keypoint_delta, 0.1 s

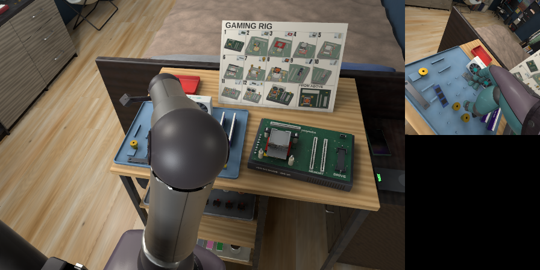R -156 633 654, -2 100 0, -13 0 99, 35, tips 15 22 125, 24 72 125, 7 72 126, -10 40 66, -21 39 59. Base. Camera 774, -6 73 68, 100 8 0

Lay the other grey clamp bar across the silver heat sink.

R429520505506499505499499494t500500500i500500500m500500500r500500499l501500500 B500500500
